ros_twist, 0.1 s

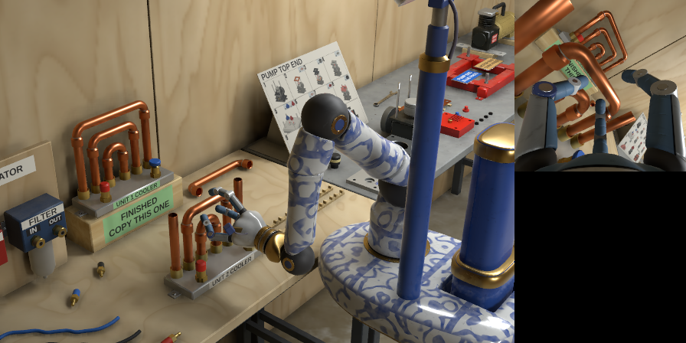R 388 298 163, 99 1 12, -5 -86 50, 52, tips 0 -29 145, 38 22 146, -25 15 145. Base. Camera -665 1375 1053, 57 -67 -47, -76 -65 0

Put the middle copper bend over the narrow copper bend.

twist: {linear: {x: -0.054, y: 0.001, z: 0.127}, angular: {x: -0.05, y: 0.50, z: 0.11}}
gripper: {position: 0.084}
thumb: {thumb_x: 0.000, thumb_y: 0.000, thumb_z: 0.000}
index: {index_x: 0.016, index_y: 0.007, index_z: -0.005}
middle: {middle_x: 0.034, middle_y: -0.022, middle_z: 0.017}
cmd_vel: {linear: {x: 0.000, y: 0.000}, angular: {z: 0.00}}
